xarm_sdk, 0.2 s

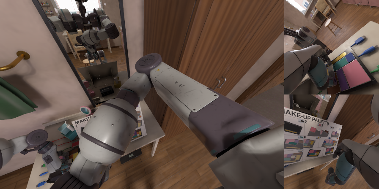R 282 92 217, 1 0 -100, 82 -57 1, 24, tips 24 27 133, 25 89 135, 9 54 92. L 377 408 24, 16 -26 -95, 94 34 7, 12, tips 24 -35 133, 27 -79 136, 9 -56 79. Base. Camera 147 -18 760, 70 -16 -70, -22 -97 0
right.set_servo_cartesian([282.3, 91.8, 216.8, 179.7, -0.4, 55.0])
right.set_gripper_position(174)
right.move_thumb(24.0, 27.0, 133.5)
right.move_index(24.7, 89.4, 135.5)
right.move_middle(8.5, 53.9, 92.3)
left.set_servo_cartesian([376.7, 407.5, 23.9, 176.0, 17.1, 109.0])
left.set_gripper_position(82)
left.move_thumb(24.3, -35.2, 133.2)
left.move_index(26.5, -78.8, 135.7)
left.move_middle(8.6, -55.6, 78.8)
base.move(0.0, 0.0, 0.0)

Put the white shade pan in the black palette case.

right.set_servo_cartesian([282.2, 91.7, 216.9, 179.7, -0.4, 55.0])
right.move_thumb(24.0, 27.3, 133.5)
right.move_index(24.5, 88.7, 135.4)
right.move_middle(8.5, 54.0, 92.5)
left.set_servo_cartesian([372.8, 401.1, 29.0, 176.7, 17.3, 109.7])
left.set_gripper_position(0)
left.move_thumb(25.4, -44.7, 129.2)
left.move_index(28.1, -68.7, 131.2)
left.move_middle(8.7, -55.6, 78.7)
